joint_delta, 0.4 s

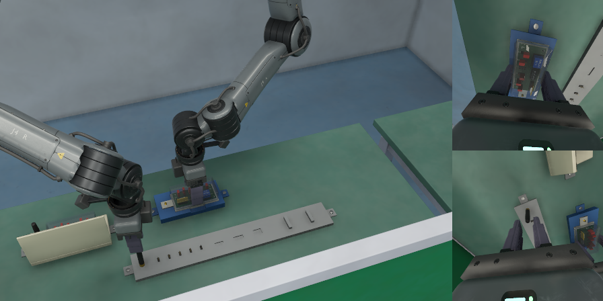R joints 43 35 -82 90 -67 -37 57, 369 -166 106, 0 0 -100, -98 20 0, 25. L joints 3 14 -58 88 -42 -75 9, 219 2 47, 0 0 -100, 100 0 0, 59. Torso joints 653. Base. Camera 999 -158 969, -68 22 -70, 31 95 -1

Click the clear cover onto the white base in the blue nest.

R500499500499501500500500 L503500495497504499501515 B500500500
